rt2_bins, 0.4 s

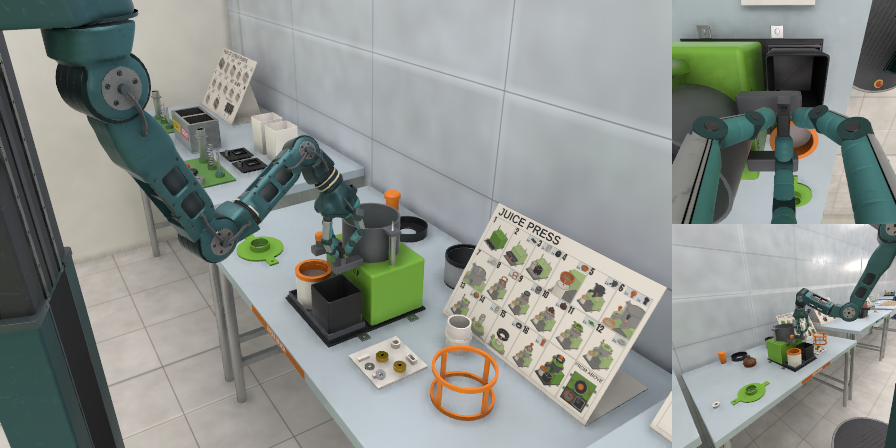R 464 213 208, 2 -2 -100, -98 18 -2, 20, tips 0 -18 152, 16 9 152, -16 9 152. Base. Camera 269 -895 860, 15 87 -46, 98 -18 -2

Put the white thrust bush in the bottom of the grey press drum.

0 128 128 130 128 128 128 211 128 125 128 130 129 128 125 130 129 128 128 128
